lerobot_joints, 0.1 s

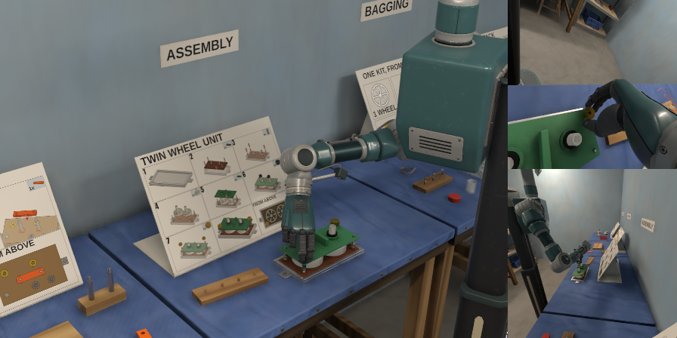R joints 25 27 -58 103 69 -76 -66, 320 41 69, 0 1 -100, -50 87 1, 17, tips 15 31 125, 24 63 126, 6 62 125, -10 43 56, -22 42 51. Torso joints 842. Base. Camera -258 1300 980, 44 -78 -45, -87 -50 1
{"j1.pos": 25.0, "j2.pos": 27.0, "j3.pos": -58.4, "j4.pos": 102.5, "j5.pos": 68.7, "j6.pos": -76.2, "j7.pos": -66.1, "grip.pos": 18, "thumb_x.pos": 15.3, "thumb_y.pos": 30.5, "thumb_z.pos": 124.8, "index_x.pos": 24.1, "index_y.pos": 63.4, "index_z.pos": 125.7, "middle_x.pos": 6.4, "middle_y.pos": 62.4, "middle_z.pos": 124.8, "ring_x.pos": -9.9, "ring_y.pos": 42.8, "ring_z.pos": 55.9, "little_x.pos": -21.9, "little_y.pos": 41.7, "little_z.pos": 51.1, "t1.pos": 841.8, "forward.pos": 0.0, "left.pos": 0.0, "turn_left.pos": 0.0}

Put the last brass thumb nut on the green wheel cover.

{"j1.pos": 23.1, "j2.pos": 27.8, "j3.pos": -57.3, "j4.pos": 104.3, "j5.pos": 66.4, "j6.pos": -73.9, "j7.pos": -61.6, "grip.pos": 3, "thumb_x.pos": 16.2, "thumb_y.pos": 43.5, "thumb_z.pos": 120.9, "index_x.pos": 23.0, "index_y.pos": 55.6, "index_z.pos": 123.9, "middle_x.pos": 6.3, "middle_y.pos": 59.0, "middle_z.pos": 124.0, "ring_x.pos": -10.2, "ring_y.pos": 42.1, "ring_z.pos": 56.5, "little_x.pos": -21.3, "little_y.pos": 41.5, "little_z.pos": 51.5, "t1.pos": 841.8, "forward.pos": -0.1, "left.pos": 0.1, "turn_left.pos": 0.0}
